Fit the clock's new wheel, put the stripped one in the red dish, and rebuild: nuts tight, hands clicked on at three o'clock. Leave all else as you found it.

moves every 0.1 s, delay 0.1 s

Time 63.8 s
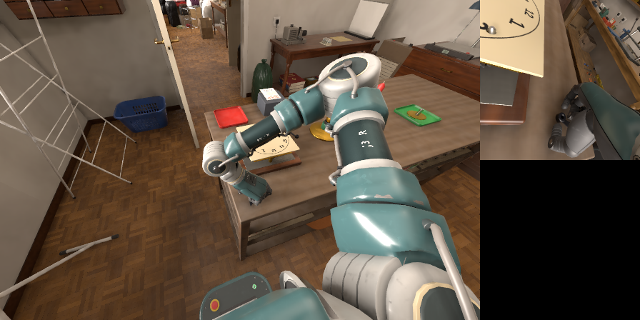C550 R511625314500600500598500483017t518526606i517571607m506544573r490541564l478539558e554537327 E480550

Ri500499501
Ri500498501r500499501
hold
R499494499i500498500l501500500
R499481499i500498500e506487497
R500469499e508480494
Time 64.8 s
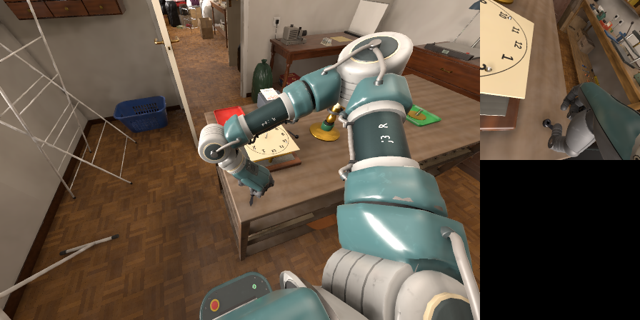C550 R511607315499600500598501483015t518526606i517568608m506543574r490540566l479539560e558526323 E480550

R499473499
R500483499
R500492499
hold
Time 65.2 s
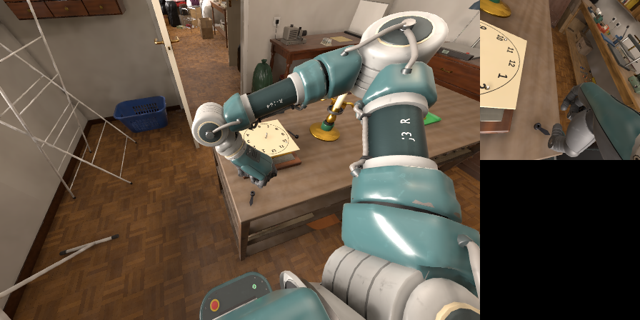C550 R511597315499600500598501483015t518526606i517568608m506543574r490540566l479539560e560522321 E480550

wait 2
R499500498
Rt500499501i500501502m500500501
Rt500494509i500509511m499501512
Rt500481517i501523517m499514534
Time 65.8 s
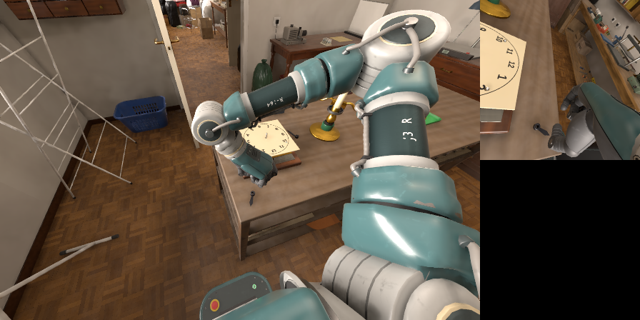C550 R511597314499600500598501483016t518525607i517569610m506543575r490540566l479539560e560522321 E480550

Rt499470515i504531513m499544547
Rt501470507i505523505m501557536
Rt498482501m501546516
Rt498491499i504505499m501525502
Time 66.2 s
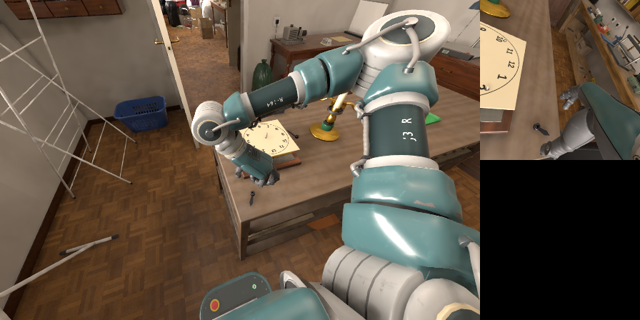C550 R511597314499600500598501483089t518493624i521602625m506591626r490540566l479539560e560522321 E480550

hold
hold
R509499504502501507500t499508501i500495500m500495499
R519498508504502514500t500514502i500489501m500488500
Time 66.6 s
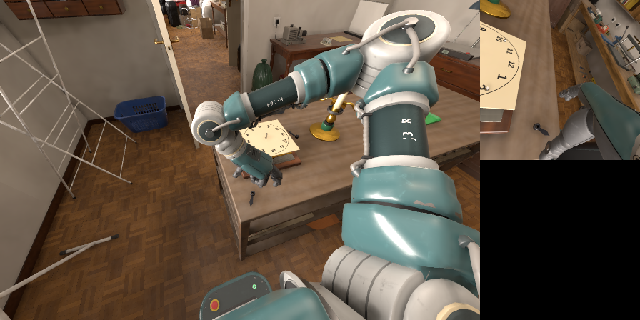C550 R512597315496600501598504482096t515489623i524602625m506605626r490540566l479539560e564523320 E480550

R525497510506503518500t500514502i500490500m500489500
R524497509506503518500i500494499m500488500
R522497509506503517500t500504500i500493499m500489500
R521498510506503516500i500490499m500488499
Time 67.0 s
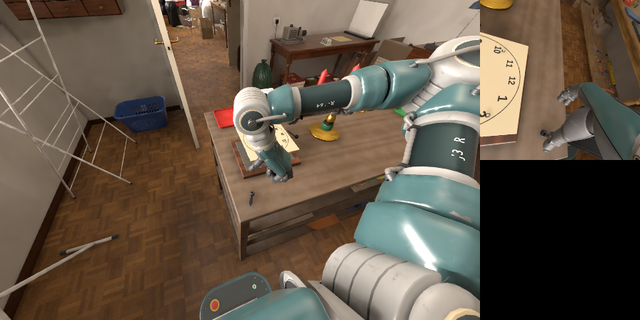C550 R521596320470595510593531479070t515504626i524590626m506589626r490540566l479539560e589530308 E480550

R521498510506503517500t500488498i500490500m500488500
R522498510506502517500t500488499i500489500m500488500
R523499510506502517500t500491499i500488500m500488500
R523499510506503517500i500488500m500488500
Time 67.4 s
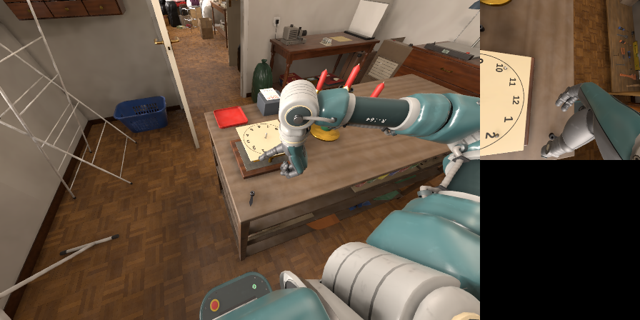C550 R529595325451585518583552480068t515494624i524578626m506576625r490540566l479539560e604539295 E480550

R522498510505503517500i500488500m500490500
R521499510505503517500t500507501i500499500m500500499
R521499510506503517500t500503500i500498500m500498500
R522499510506503517500t500508500i500497500m500498500e512536454
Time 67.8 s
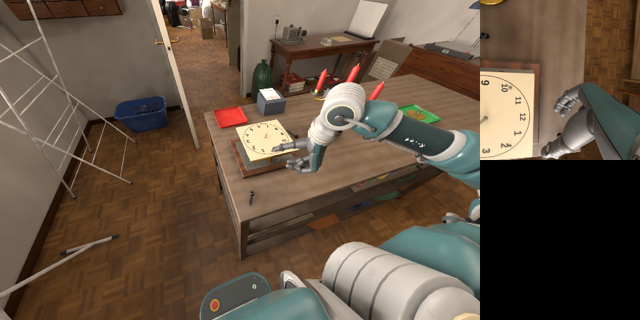C550 R539594331430566527564575482056t515497625i524568626m506567625r490540566l479539560e617557270 E480550

R522499510506503517500t500510500e507536458
R521500511506503517500t500512500e503532462
R521500511506503517500t500511500e500528466
R521499511506503517500t500512500e498526469
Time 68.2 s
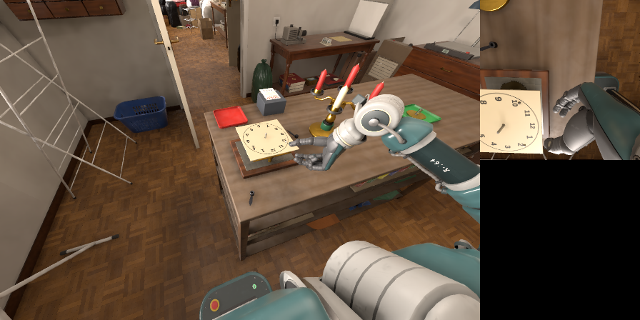C550 R547594335419547534545588486042t515507625i524564626m506564625r490540566l479539560e619568258 E480550

R521500510505502517500t500513500e496524474
R521500510506503517500t500514500
R520501511506503517500t500514500
R517503510505503516500t500504499i500498499m500498499
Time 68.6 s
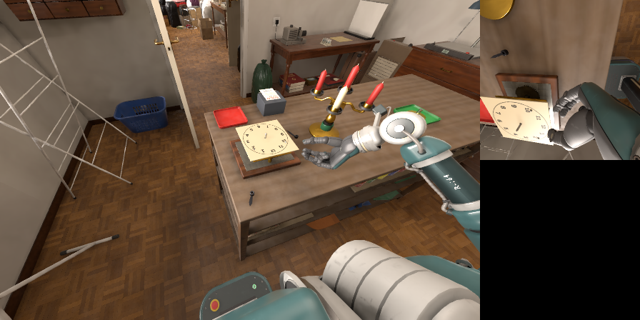C550 R556593340411522541521598493026t515523625i524564626m506564625r490540566l479539560e617578247 E480550

R511510509504502513500t500502500i500499500m500499500
R505517507503501508500t500502500m501500500e495514495
R500521505t500507499i500498500m500499500r500500499l500500499e496511498
R496521503t500502500i500501500m500501500r499500500l500500499
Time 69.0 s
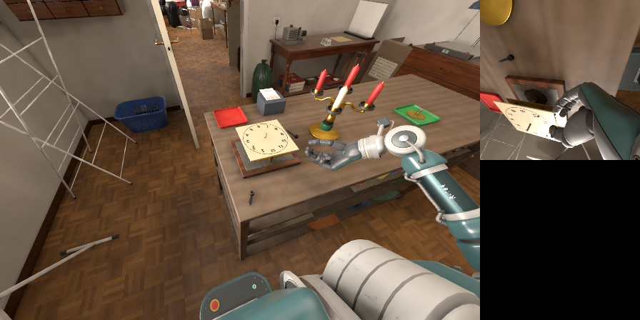C550 R560599344410505543504600498018t515529624i524562625m506563625r490540566l479539560e615585242 E480550

R496513500t500501500i500501500l500500501
R498505499r500500501l500500501
hold
hold
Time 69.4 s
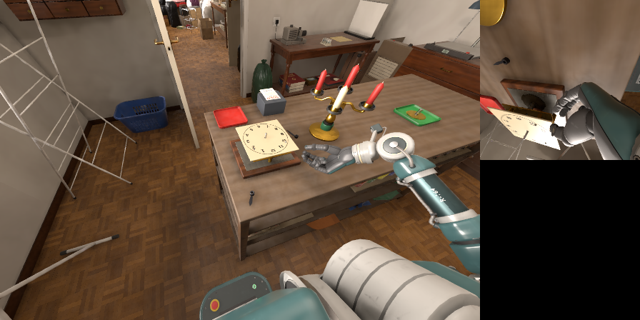C550 R559602345410505543505600498019t515530624i524563625m506564625r490540566l479539560e615585242 E480550

hold
hold
R499499500
hold
hold
R499500500
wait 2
R490499503500501500500
R481500506500502500500
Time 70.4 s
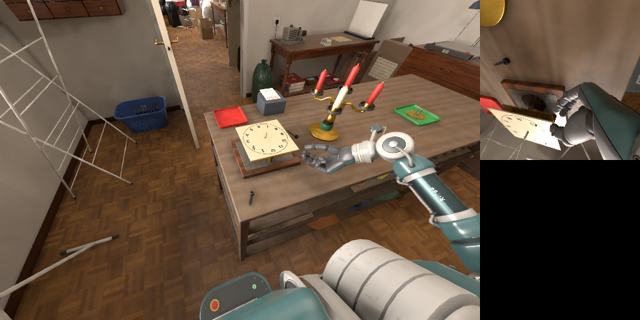C550 R559602345410505544505600498019t515530624i524563625m506564625r490540566l479539560e615585243 E480550

R478500508
R480499508
R482499508
R483500507e504485515
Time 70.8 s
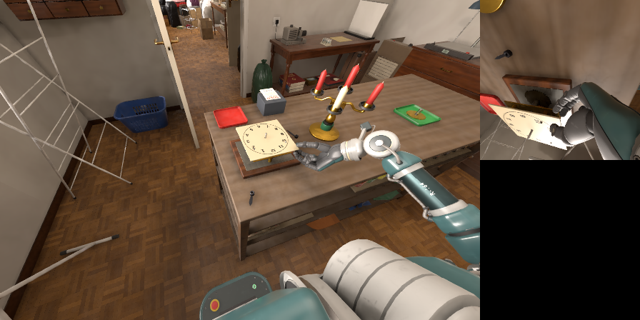C550 R551602349411505545505600498019t515530624i524563625m506564625r490540566l479539560e616581249 E480550

R489500504e504487509
hold
R497500502t500505500i500495500m501499502
hold
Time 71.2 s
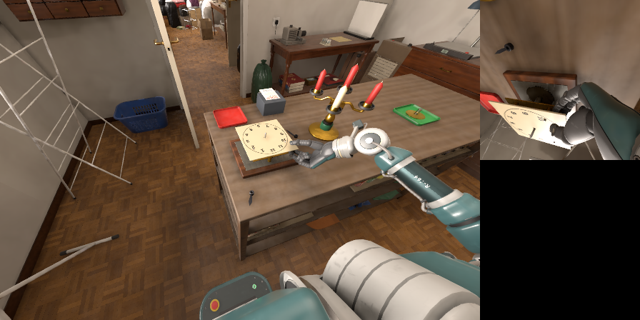C550 R547602350411505545505600497017t515530624i524563625m506560623r490540566l479539560e617578252 E480550

Rt500505500i500494500m501499502
Rt500505500i500494500m500498501
Rt500504500i500494500m500497501
Rt500505500i500494500m500496501
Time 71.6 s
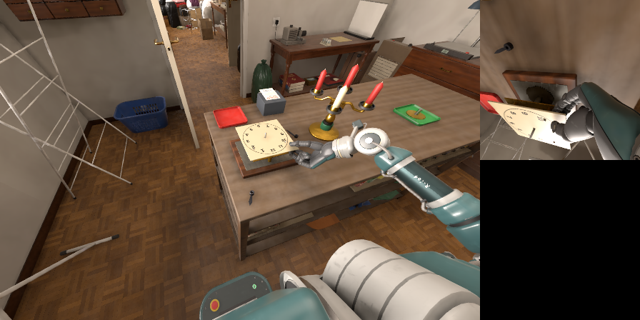C550 R547602350411506545505600497006t515536624i524556626m506557625r490540566l479539560e617578252 E480550

Rt500505500m501496500
Rt499500500i500499499m501495500
Rt502520492i497488495m500493496r500500498l500500498
Rt506540477i494480490m498485490r500500497
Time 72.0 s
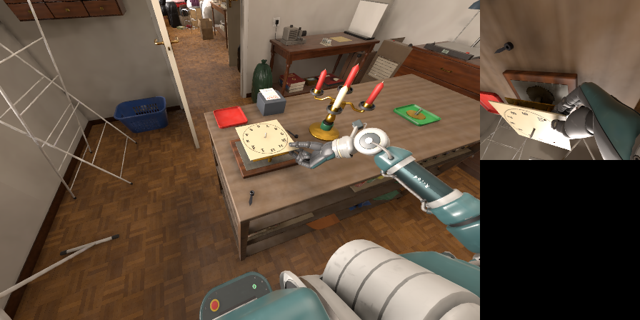C550 R547602350411506545505600497000t515537625i524553626m506552625r490540566l479539560e617578252 E480550

Rt510551462i492473485m498479484r500500497l501500497
Rt509550463r500500497
Ri491473485m497478485r500500497l501501497
Rr500500497
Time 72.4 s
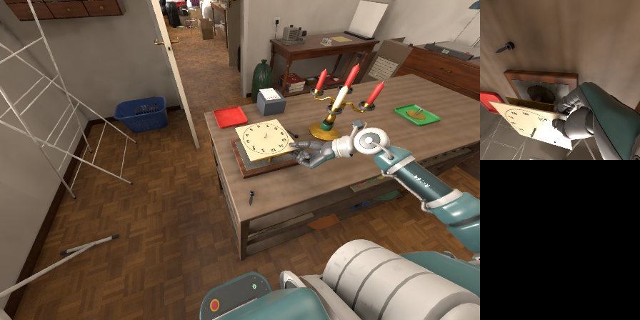C550 R547602351411505545505600498000t514540624i524551626m506552624r490540563l479539557e617577252 E480550

Rt510549464i492472484r500500497l500500498
Rr500500497l500500498
hold
R499500501501500502500r500501498l500501498
R498499501503500505500e499502497
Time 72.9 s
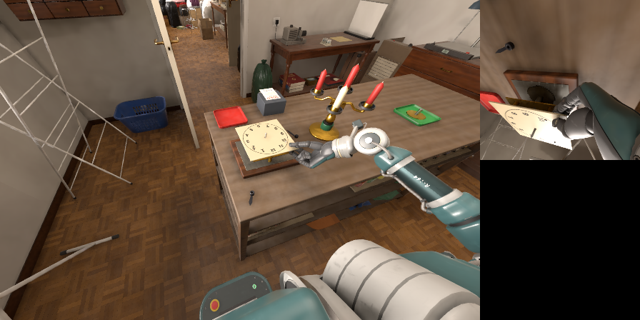C550 R547602351411505545505600497000t515540624i524551626m506551624r490540559l479540553e617577252 E480550

R498498501504500507500
R498498501504500508500r500501499l500501499e499504494
R498497501503500506500
R498496501502500503500e501497499
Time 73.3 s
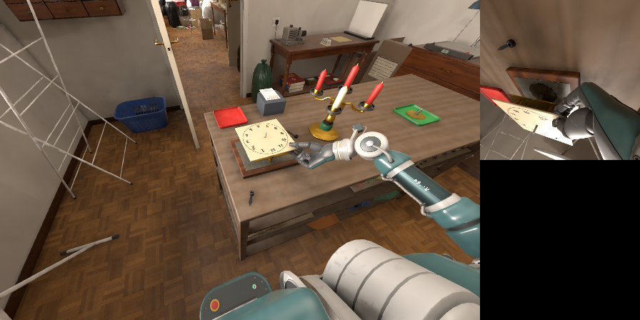C550 R547602351411495545495600502000t515540624i524551626m506551624r490541557l478541552e617579249 E480550

R498495501r499501499e502494501
R498495500t509546469i493475486m498480487l500500499e502493502
R498495499t510550463i492473484m498478485r499501499e502494500
R498495499r500501499
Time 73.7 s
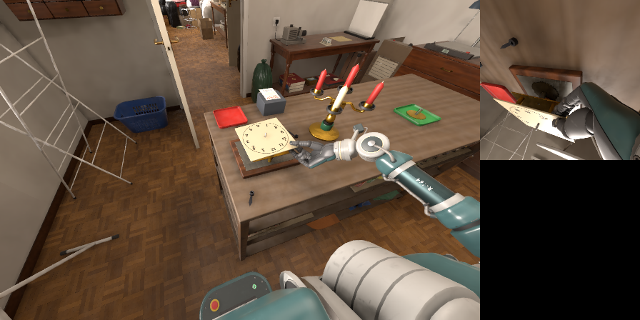C550 R547600351411494545494600502000t515540624i524551626m506552624r490542556l478542551e617576249 E480550

R498495499
hold
hold
hold
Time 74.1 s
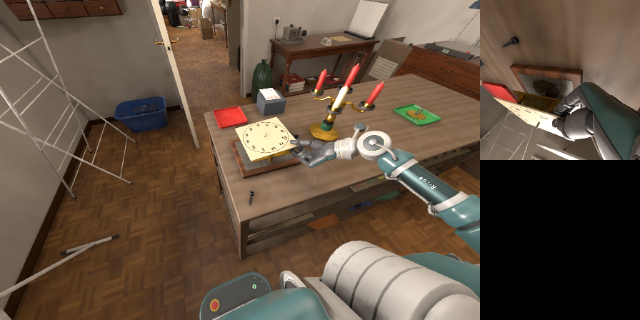C550 R547599351411494545494600502000t515540624i524551626m506552624r490543556l478542551e618575249 E480550

R498496500500500505500
R498493500500500509500
R498490499500500508500
R498487499501499505500
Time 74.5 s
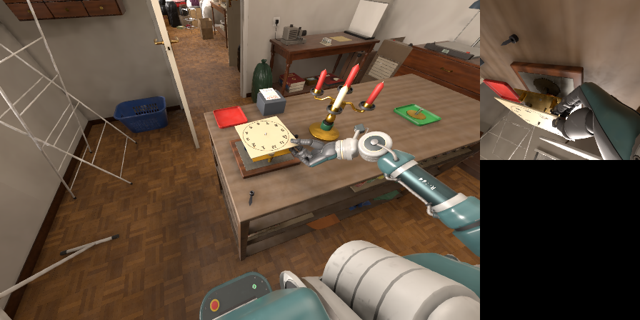C550 R547597351412487546486599502000t515540624i524551626m506552624r490543556l478542551e617577249 E480550

R498485499
R499486499t510548466i492475486m498480487
R499491499t509543473i493478488m499483489r500501499l500501500
R499496499r500501500
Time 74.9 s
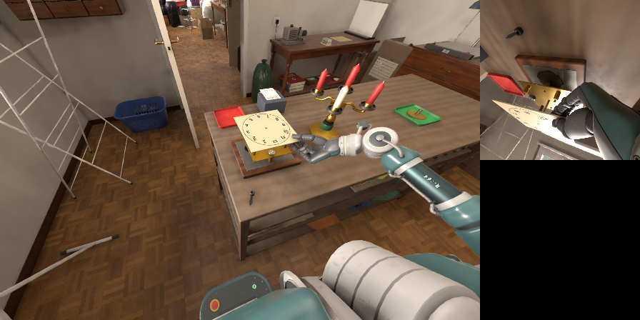C550 R547592351412485545485599502000t515540624i524550626m506552624r490543556l478542551e618576249 E480550

Rt510547468i492476487m498480487
Rt510550463i491474485m498478486
R502499497
R513499489e497511485
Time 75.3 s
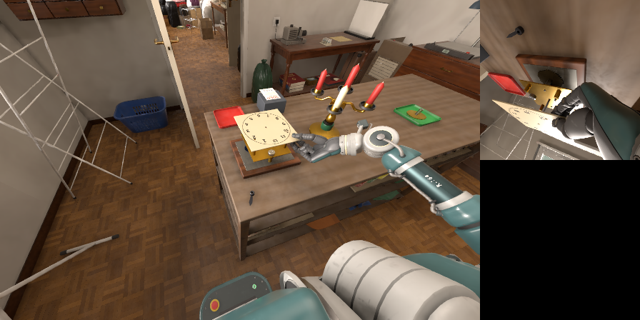C550 R547592351412485545484599502000t515540624i524551626m506552624r490544556l478542551e618576249 E480550

R525500479m498478485e495516472
R535500471500500500500e493516464
R540500468499500500500e492514463
R541500467e492510465
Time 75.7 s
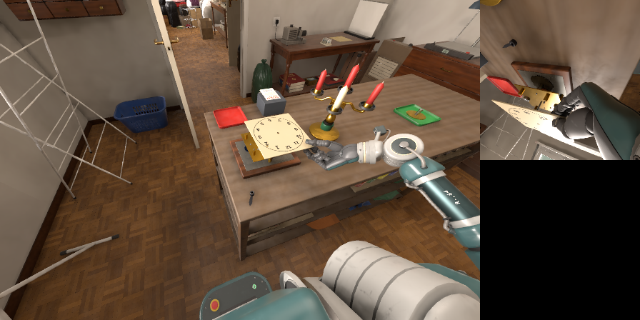C550 R558592342412485545485599502000t515540624i524551626m506552624r490544556l478542551e616581239 E480550

R541500468e492507468
R542501469500500499500e492505472
R543503472e493503478
R546507478e496501487
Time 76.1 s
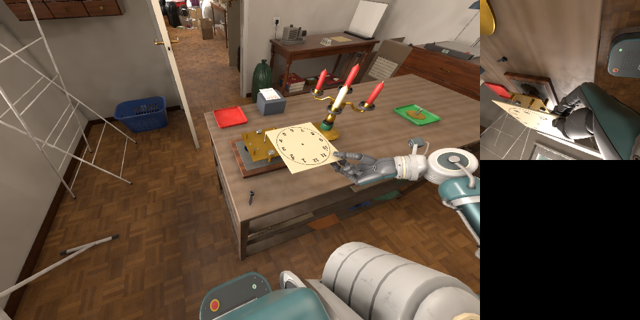C550 R577592328412487545486599501000t515540624i524551626m506552624r490544556l478542551e612584225 E480550

R548511484499500500500e499500497
R548515491e502499506
R548517497e505497514
R548520500500499500500e506498520
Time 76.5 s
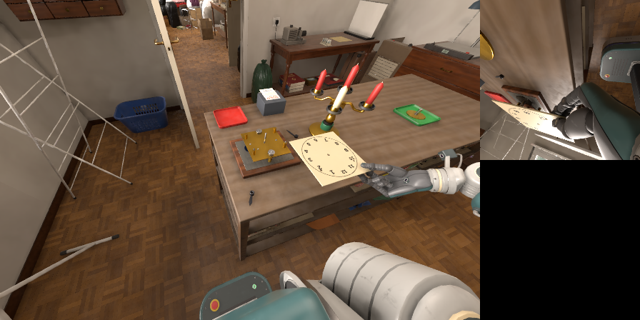C550 R600599322412487545486599500000t515540624i524551626m506552624r490544556l478542551e612584223 E480550

R546522501499499499500
R538529502
R528535503
R518534504t511550463i491473484m498479486l501499500
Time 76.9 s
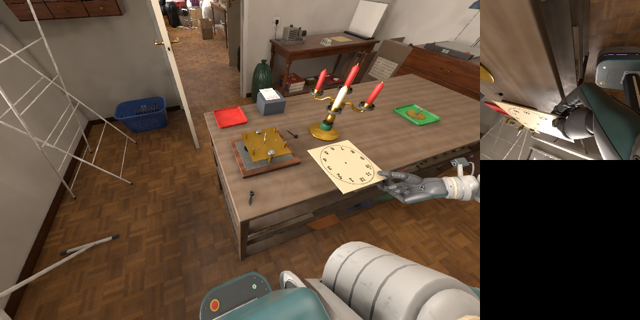C550 R615609322411488545486599499000t515540624i524551626m506552624r490544556l478542551e614583230 E480550

R510527503
R504515502
hold
hold
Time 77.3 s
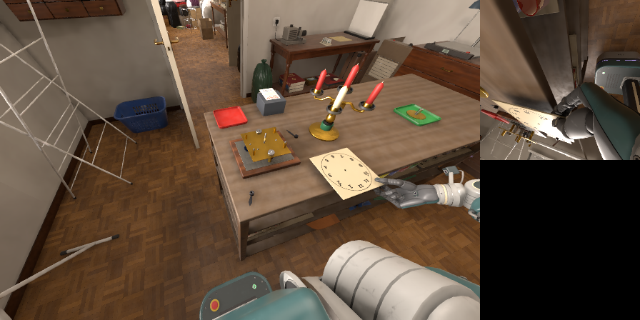C550 R619619323411488545487599499000t515540624i524551626m506552624r490544556l478542551e614584236 E480550

hold
R499503499499501499500
R500507498499501498500e498505502
R500507498
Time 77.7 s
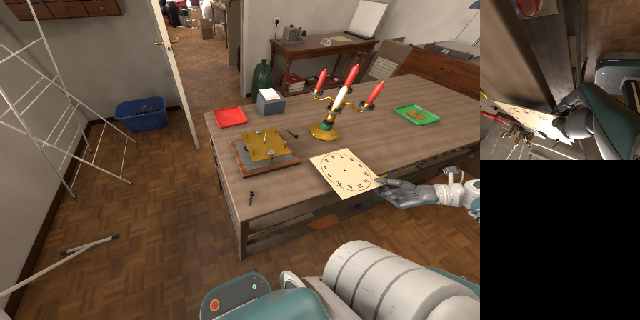C550 R620620323411490545488599498000t515540624i524551626m506552624r490544556l478542551e614584236 E480550

R499506499
R499506500
R499506500
R498505500
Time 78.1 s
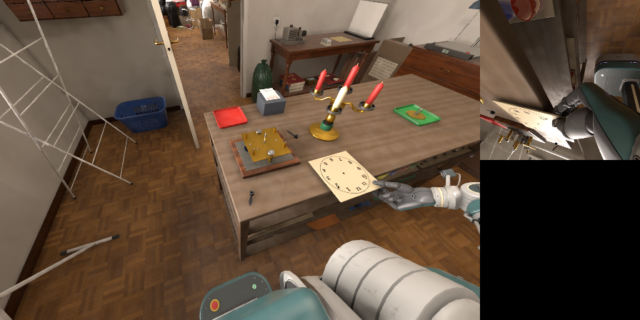C550 R620623323411491546489599498000t515540624i524551626m506552624r490544556l478542551e613586236 E480550

R498505500
hold
Rt509541475i493479489m498483490
Rt503516494i498493497m499494497
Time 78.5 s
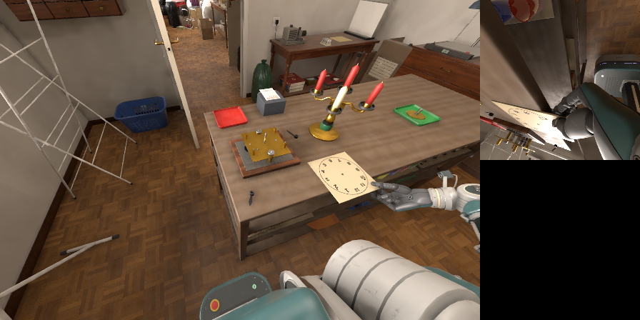C550 R620625323411491545489599498000t515540624i524551626m506552624r490544556l478542551e613587237 E480550

Rt500499500i500501500m500501500
Ri499502500m500501500
Rt500499499i500502500m500502500
Rt500499499i500502500m500502500
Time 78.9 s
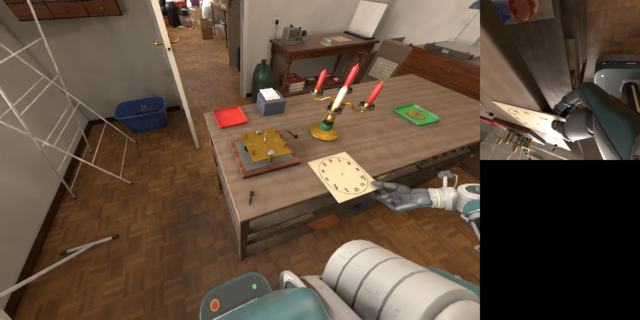C550 R620625323411491545489599498001t515537625i524553626m506554625r490544556l478542551e613587237 E480550

Rt500495500i500506500m500505500r500499501l500499501
Rt500492500i499511499m500512500r500499502
Rt500494500i500509499m500509500r500498506l500499504
Ri500505500m500504501r500499504
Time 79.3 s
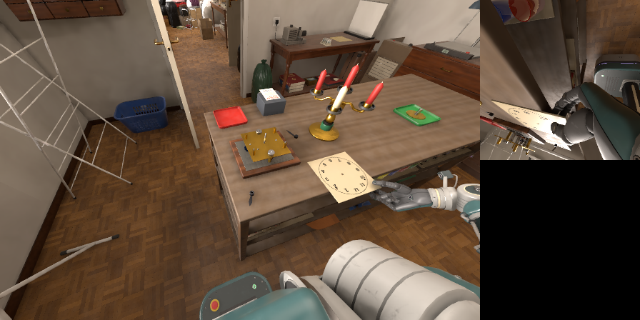C550 R620625323411491545488599498015t515531624i524561625m506562625r490542557l478541552e613587237 E480550

Rr500498506l501499506
Rr500499505l501500503
Rm500499500l500500503
Rr500500502l500500502
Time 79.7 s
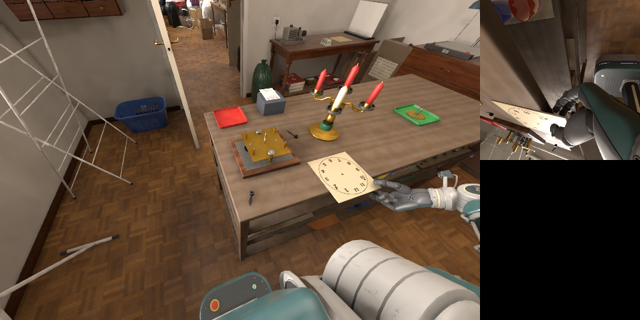C550 R620625323411491545488599498019t515530624i524564625m506564625r490540565l478540558e613587237 E480550

hold
R500500499
R507500495l501499501
R515499491
R519499489
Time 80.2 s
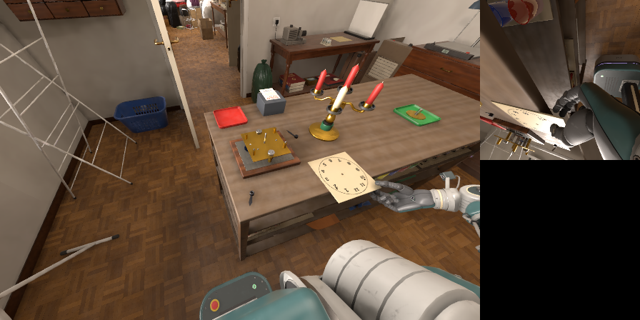C550 R622625322411491546488599498019t515530624i524564625m506563625r490540566l479539560e614586237 E480550

R520499489
R519497490
R517493491
R510478494
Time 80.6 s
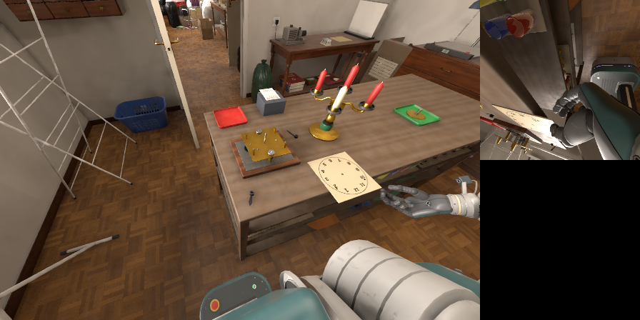C550 R631624317411491546488599498019t515530624i524564625m506563625r490540566l479539560e615584240 E480550

R501463498501499499500
R487457503502496494500
R474460508504492488500e502489484
R461470513506488482500e501493487
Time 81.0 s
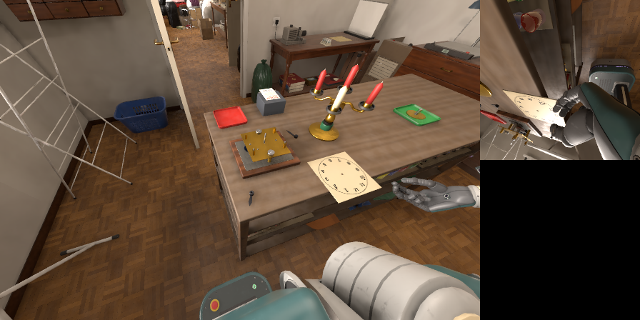C550 R628608317408497540497600501019t515530624i524564625m506563625r490540566l479539560e617577235 E480550

R451481517508484477500e501493491
R446486518508482475500e501493496
R445487518508482475500e502493501
R445486519509483474500e504489507
